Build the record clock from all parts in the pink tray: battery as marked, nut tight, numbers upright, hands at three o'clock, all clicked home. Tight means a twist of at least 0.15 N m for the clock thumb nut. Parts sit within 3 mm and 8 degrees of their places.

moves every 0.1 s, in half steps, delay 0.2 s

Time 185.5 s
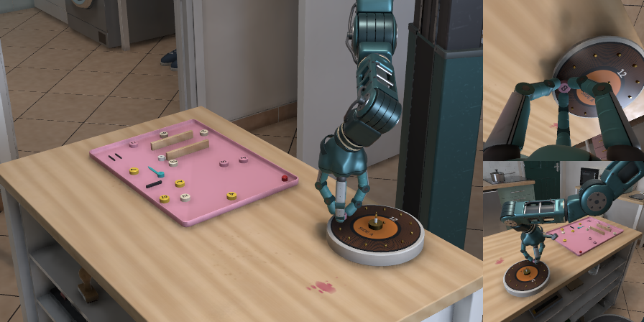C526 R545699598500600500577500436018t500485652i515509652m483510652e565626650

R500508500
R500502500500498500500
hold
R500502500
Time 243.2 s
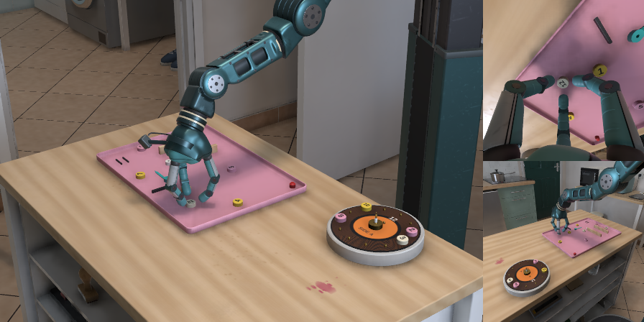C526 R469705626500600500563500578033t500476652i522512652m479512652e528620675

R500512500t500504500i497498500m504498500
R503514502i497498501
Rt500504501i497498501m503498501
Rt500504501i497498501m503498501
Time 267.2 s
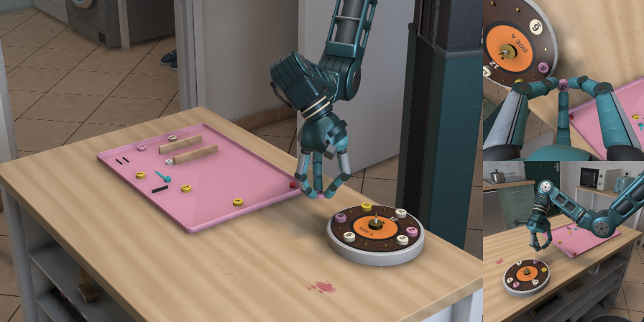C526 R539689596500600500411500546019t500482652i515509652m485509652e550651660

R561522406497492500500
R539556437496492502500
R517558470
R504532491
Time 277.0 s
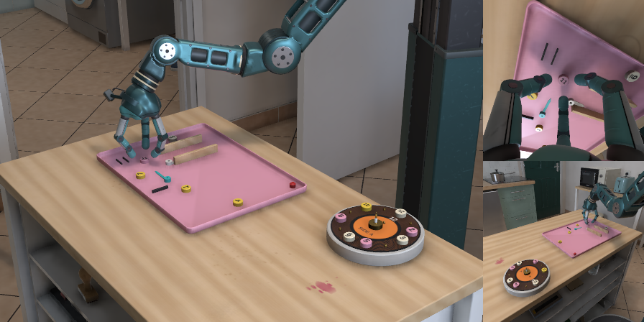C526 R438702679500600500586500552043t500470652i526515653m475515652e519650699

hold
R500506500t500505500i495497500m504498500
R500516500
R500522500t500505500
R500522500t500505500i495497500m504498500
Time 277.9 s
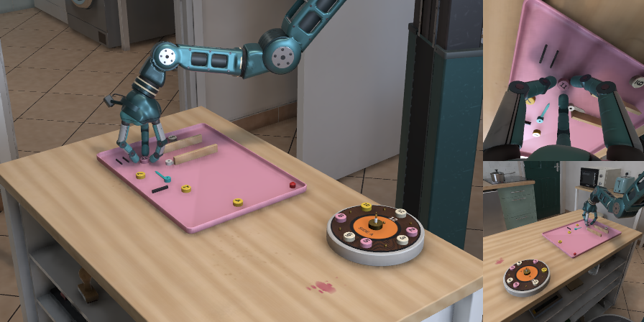C526 R438706679500600500586500552028t500479652i519511653m480512652e519650699

R503516500t500505500i496498500
R503516500500500497500t500501500i499499500m501500500
Rt500503498i496498498m504498498
hold
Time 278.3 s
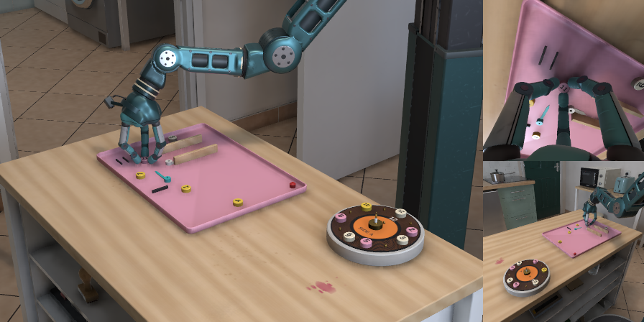C526 R438707679499600500586501552019t500484653i515509653m483510652e519650699

hold
Rt500502499
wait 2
R503504500
R503496500
R503494500
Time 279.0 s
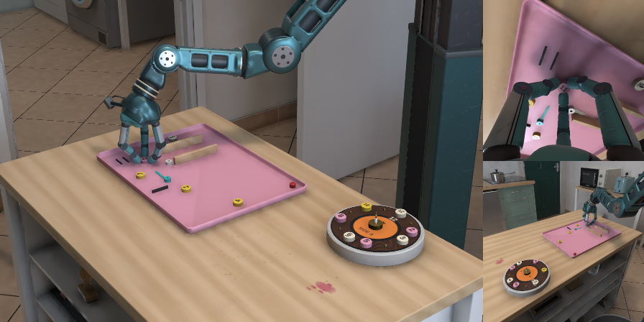C526 R438707679499600499586501551018t500484652i514508652m483510652e518650699

hold
hold
hold
hold
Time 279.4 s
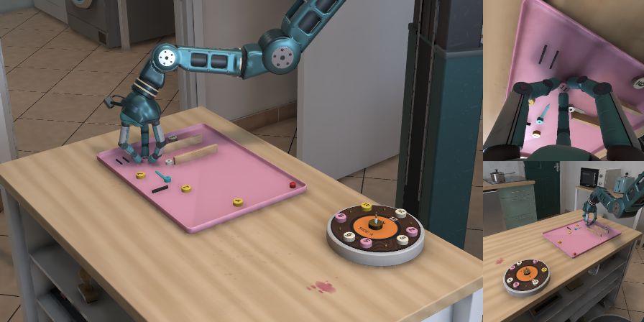C526 R438707679500600500586500552019t500484652i514508652m483510652e519650699

R498492499e500492500
R500480500e500478500
R500462500e500462500
R502452501e500454500
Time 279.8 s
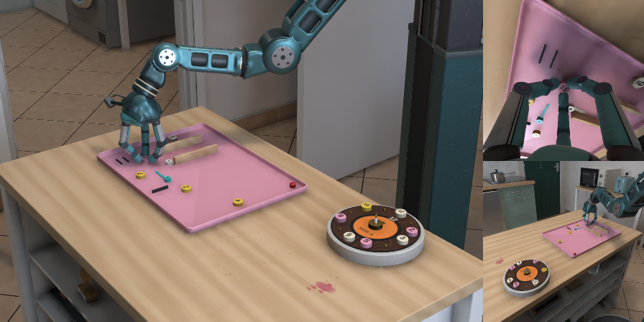C526 R438705679500600500586500552019t500484652i514508652m483510652e519649699

R500442500e498452499
R500444500e498454499
R500452500e498456499
R500458500e500456500
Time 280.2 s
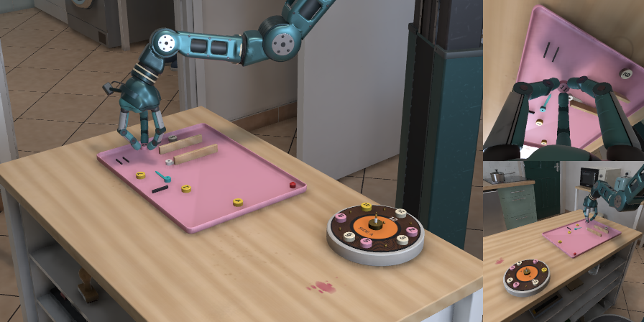C526 R438695679500600500586500552019t500484652i514508652m483510652e519639699

R500458500e500456500
R500458500e500456500
R500458500e500456500
R500458500e500456500
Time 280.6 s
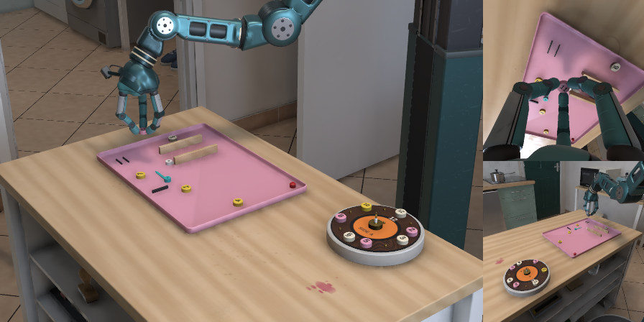C526 R438686679500600500586500552019t500484652i514508652m483510652e519630699

R500460500e500456500
R500472500e500458500
R500486500
hold
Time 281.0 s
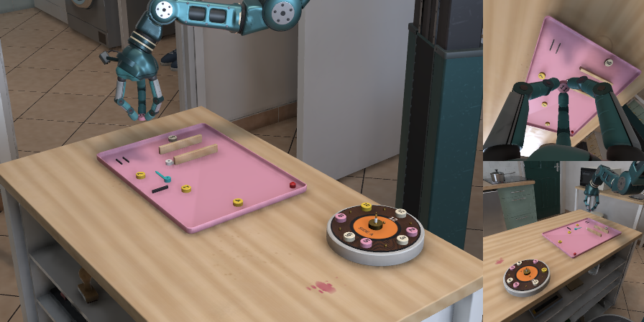C526 R438677679500600500586500552019t500484652i514508652m483510652e519621699

hold
hold
hold
R550504472500492500500
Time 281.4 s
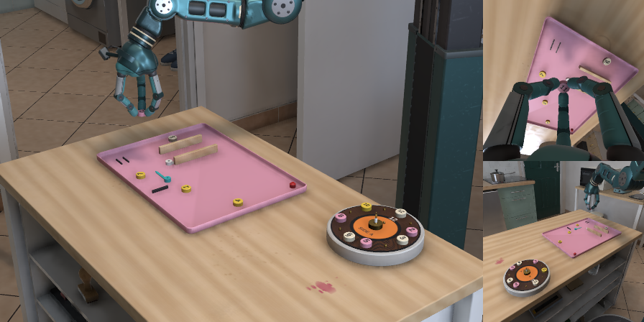C526 R438677679500600500586500552019t500484652i514508652m483510652e519620699

R597508445500480500500
R628514430500470500500
R628510430500464500500
R628512430501454498500
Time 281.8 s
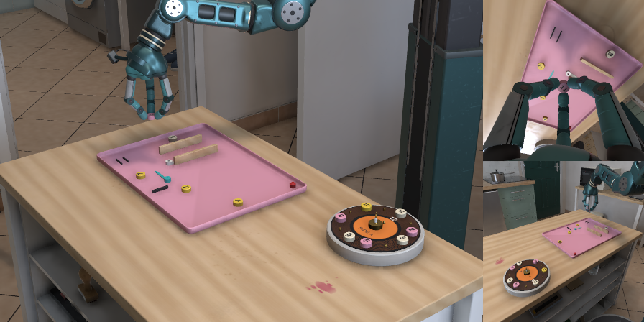C526 R447678674500600500582500557019t500484652i514508652m483510652e527626698

R623512431501444498500
R621512433498432499500
R621512433498422499500
R620512434500412497500
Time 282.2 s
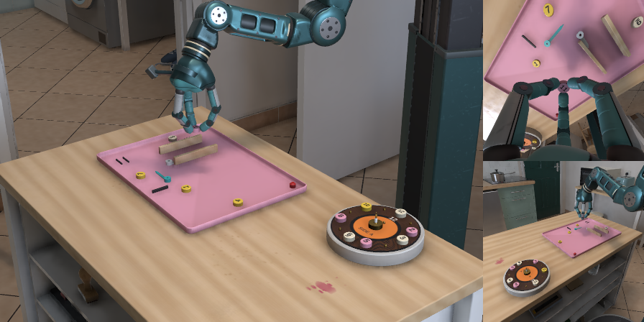C526 R476680658500600500556500583019t500484652i514508652m483510652e548635698

R615510435500406497500
R605510441498402499500
R595510445498400499500
R587510450500400497500
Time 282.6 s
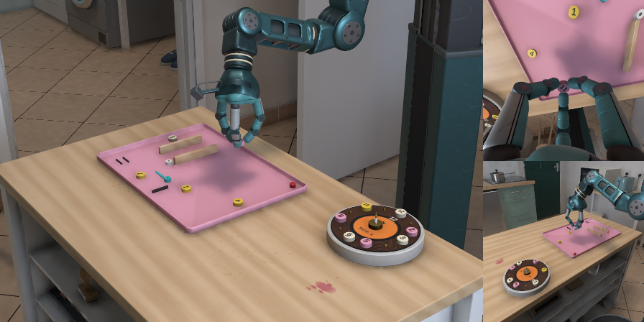C526 R500682645500600500498500600019t500483652i514508652m483510652e555637697

R582508453498400499500
R576506457494402505500
R571506461486406512500
R566506467479408519500
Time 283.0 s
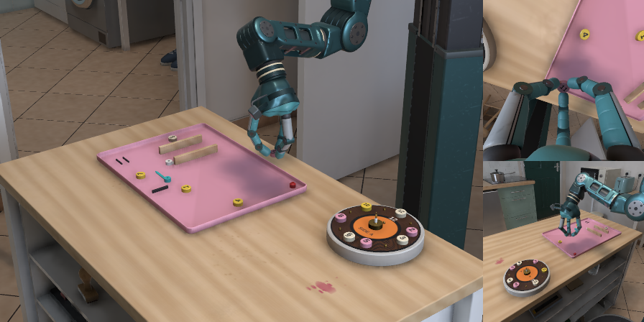C526 R516684637499600500440500580019t500484652i514508652m483510652e555636694

R564506470472410524500
R560506472471410529500
R557506473474412533500
R556506471477412535500
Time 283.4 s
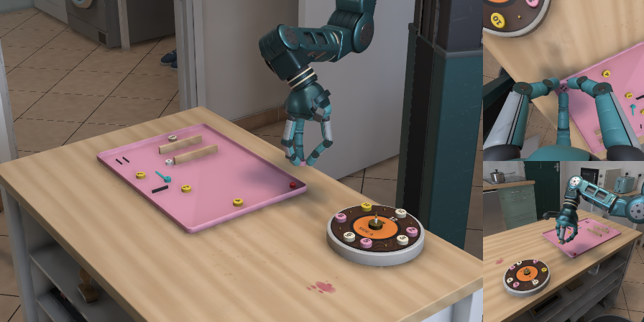C526 R531686628489597480402494520019t500483652i514508652m483510652e561637695

R554504470477412538500
R555500473480412540500
R555496473485414544500
R553496472492414544500
